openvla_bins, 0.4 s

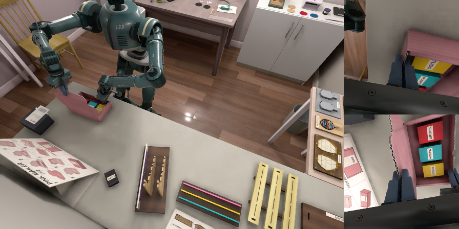R -575 -118 994, -8 69 72, 38 -65 66, 3. L -430 -88 1180, -31 42 85, -37 77 -52, 2. Base. Camera 976, 1 -56 -83

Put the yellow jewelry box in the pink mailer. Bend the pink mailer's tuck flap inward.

126 132 129 90 115 137 3 128 128 128 128 128 128 0 128 128 128
